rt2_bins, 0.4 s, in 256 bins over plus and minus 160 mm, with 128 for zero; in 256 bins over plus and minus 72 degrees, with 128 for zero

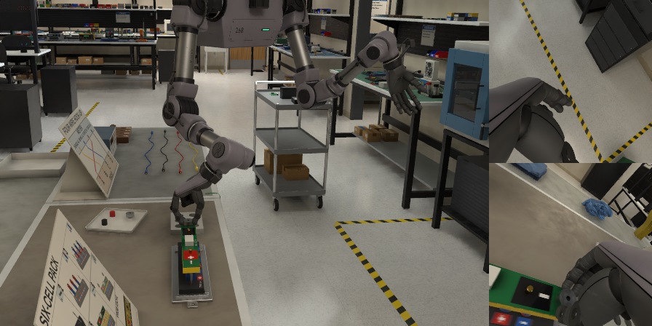R 298 -450 105, 0 0 -100, -80 -60 0, 20, tips 15 29 124, 22 64 126, 5 64 125, -12 43 56, -28 41 51. L 526 349 388, 81 -4 -58, 45 -61 66, 96, tips 15 12 123, 26 -105 124, 5 -106 125, -16 -106 122, -40 -102 103. Base. Camera 1371 -1272 672, -69 67 -29, 69 72 2

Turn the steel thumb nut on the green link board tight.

0 128 128 131 128 128 151 193 127 122 129 128 133 129 128 131 129 128 128 128 128 127 129 128 128 128 128 128 128 0 128 128 128 128 128 128 128 128 128 128 128 128 128 128 128 128 128 128
